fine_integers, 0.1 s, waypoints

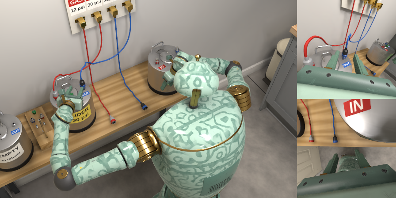R 466 -117 170, 18 27 -95, 19 -95 -24, 52. L 573 334 302, 77 -59 -24, -61 -79 -2, 44. Base. Camera -499 567 1591, 52 -31 -79, -50 -86 1
46640,-11719,16997,-28566,-2419,-2909,5198,57332,33434,30217,20796,-7302,16452,4386,0,0,0

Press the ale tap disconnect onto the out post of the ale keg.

50130,-3738,13139,-30501,-1275,297,5198,57357,33394,30149,20766,-7287,16426,4386,-46,-33,-12
